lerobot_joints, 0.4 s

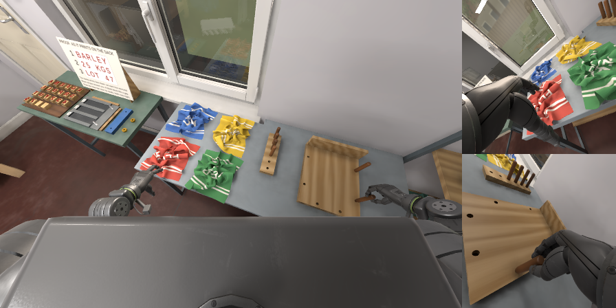R joints -44 52 29 76 107 -45 -71, 258 -583 111, 0 0 -100, 96 27 0, 11, tips 12 26 105, 20 49 105, 5 50 105, -9 36 47, -18 35 43. L joints -44 17 18 132 35 -43 -14, 306 297 168, 21 -3 -98, -97 13 -21, 81, tips 13 11 103, 20 -89 104, 5 -90 105, -8 -33 56, -18 -33 50. Torso joints 849. Base. Head 0 62. Camera 114 -1 761, 47 0 -88, 0 -100 0
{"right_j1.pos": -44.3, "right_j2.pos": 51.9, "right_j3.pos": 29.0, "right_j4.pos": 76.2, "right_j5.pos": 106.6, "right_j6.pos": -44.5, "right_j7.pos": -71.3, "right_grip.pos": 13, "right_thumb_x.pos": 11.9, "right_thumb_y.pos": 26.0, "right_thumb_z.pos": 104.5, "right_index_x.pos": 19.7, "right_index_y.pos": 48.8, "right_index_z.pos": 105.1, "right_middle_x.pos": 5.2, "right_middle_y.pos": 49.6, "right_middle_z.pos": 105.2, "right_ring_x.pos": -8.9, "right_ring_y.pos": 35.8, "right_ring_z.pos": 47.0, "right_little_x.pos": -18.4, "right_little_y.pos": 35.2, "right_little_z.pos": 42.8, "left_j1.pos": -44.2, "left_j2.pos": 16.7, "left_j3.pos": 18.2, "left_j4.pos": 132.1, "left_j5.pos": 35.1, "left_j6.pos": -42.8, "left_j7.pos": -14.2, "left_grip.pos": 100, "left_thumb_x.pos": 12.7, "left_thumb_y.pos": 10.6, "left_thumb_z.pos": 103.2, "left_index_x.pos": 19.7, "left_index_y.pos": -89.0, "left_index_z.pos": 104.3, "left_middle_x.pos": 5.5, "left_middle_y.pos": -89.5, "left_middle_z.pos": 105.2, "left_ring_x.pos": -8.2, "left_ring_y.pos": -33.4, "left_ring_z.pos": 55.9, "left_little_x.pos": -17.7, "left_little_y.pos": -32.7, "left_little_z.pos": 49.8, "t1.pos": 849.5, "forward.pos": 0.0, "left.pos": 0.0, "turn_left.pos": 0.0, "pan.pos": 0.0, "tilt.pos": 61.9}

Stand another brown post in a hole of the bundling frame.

{"right_j1.pos": -42.6, "right_j2.pos": 51.4, "right_j3.pos": 27.7, "right_j4.pos": 74.7, "right_j5.pos": 106.5, "right_j6.pos": -44.6, "right_j7.pos": -72.5, "right_grip.pos": 0, "right_thumb_x.pos": 13.9, "right_thumb_y.pos": 40.8, "right_thumb_z.pos": 99.7, "right_index_x.pos": 18.5, "right_index_y.pos": 39.2, "right_index_z.pos": 101.5, "right_middle_x.pos": 5.1, "right_middle_y.pos": 44.9, "right_middle_z.pos": 103.2, "right_ring_x.pos": -9.1, "right_ring_y.pos": 36.0, "right_ring_z.pos": 46.6, "right_little_x.pos": -18.1, "right_little_y.pos": 35.2, "right_little_z.pos": 42.9, "left_j1.pos": -44.2, "left_j2.pos": 16.7, "left_j3.pos": 18.2, "left_j4.pos": 132.1, "left_j5.pos": 35.1, "left_j6.pos": -42.7, "left_j7.pos": -14.2, "left_grip.pos": 100, "left_thumb_x.pos": 12.6, "left_thumb_y.pos": 10.4, "left_thumb_z.pos": 103.3, "left_index_x.pos": 19.2, "left_index_y.pos": -89.0, "left_index_z.pos": 104.2, "left_middle_x.pos": 5.5, "left_middle_y.pos": -89.5, "left_middle_z.pos": 105.3, "left_ring_x.pos": -8.3, "left_ring_y.pos": -33.4, "left_ring_z.pos": 55.7, "left_little_x.pos": -17.6, "left_little_y.pos": -32.7, "left_little_z.pos": 49.8, "t1.pos": 849.5, "forward.pos": 0.0, "left.pos": 0.2, "turn_left.pos": 0.0, "pan.pos": 0.1, "tilt.pos": 61.9}
